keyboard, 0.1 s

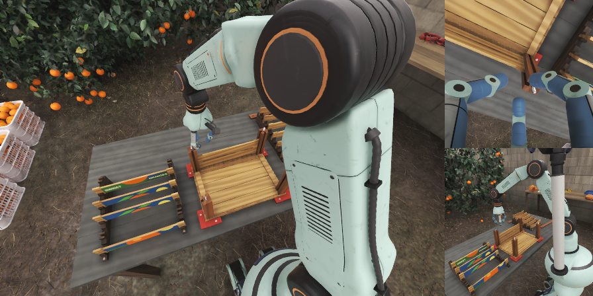R -79 490 421, 0 100 -1, -97 0 -23, 32, tips 0 -24 147, 20 11 146, -21 12 147. Base. Head -18 52. Camera 721, 0 79 62, 100 0 0

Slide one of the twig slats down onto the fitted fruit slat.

> a23 f8 s14 i1 q9
